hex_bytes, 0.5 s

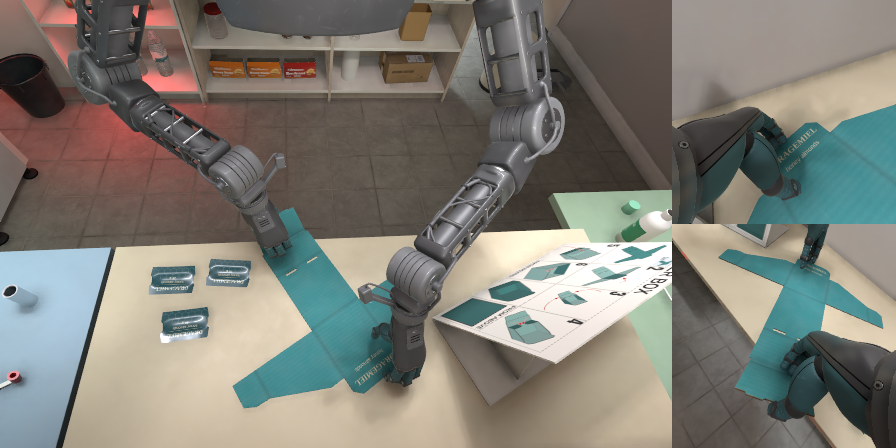R -90 713 406, -3 91 42, 46 38 -80, 53, tips 15 12 125, 21 80 125, 4 79 125, -13 80 122. L 141 722 135, -23 97 8, -33 -16 93, 61, tips 15 -9 124, 21 -84 126, 4 -86 125, -12 -85 121. Camera 745, 6 86 51, 100 -7 0

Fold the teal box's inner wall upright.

8778A07246B57FE5C198D80180D7F58008008008097FC7F580080080080080080080080080065380080080080080080080280E801800800800
